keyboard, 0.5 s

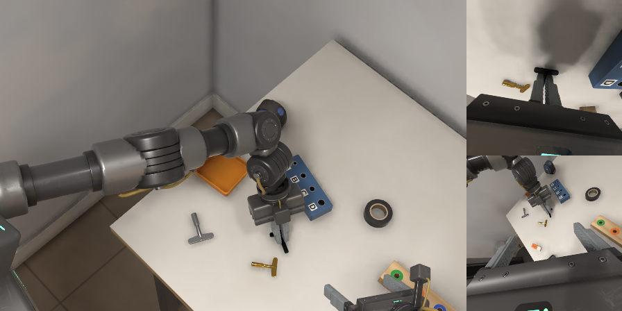R 256 1188 415, -37 65 66, 93 26 26, 110. L 147 1439 617, 18 91 -37, 95 -6 30, 6. Camera 1455, 3 87 49, 100 -3 0

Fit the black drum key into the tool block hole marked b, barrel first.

L> d2 r40 w7 k1 e12 l8 x6
